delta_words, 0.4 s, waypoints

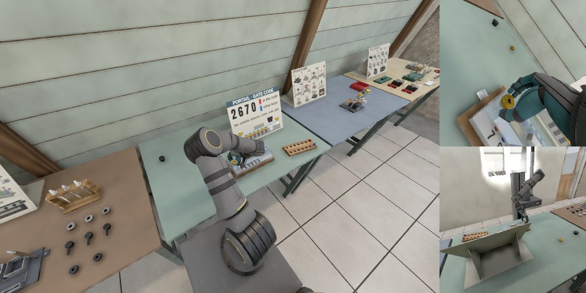R 80 688 517, 1 100 0, -69 1 72, 35, tips 13 15 104, 20 63 105, 5 63 105. Base. Camera 762, 0 74 68, 100 0 0

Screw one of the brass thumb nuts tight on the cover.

R right 1 near 1 ccw 62 tipleft 1t500500500i500500500m500500500 B500500500
